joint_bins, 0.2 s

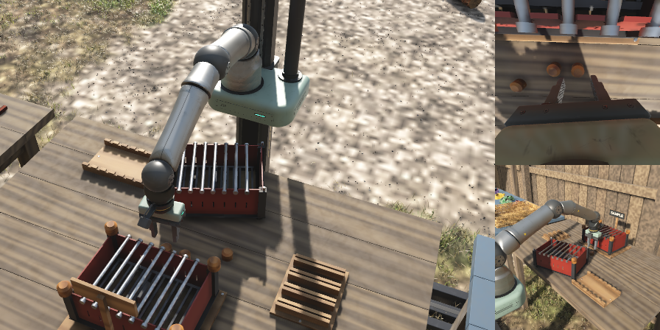R joints -10 64 -10 51 10 66 -6, 735 71 74, -1 0 -100, 13 -99 0, 50. Torso joints 582. Base. Camera 1508 587 1189, -69 -26 -68, -38 93 3

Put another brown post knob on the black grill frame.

128 132 129 126 128 125 128 116 128 128 128 128
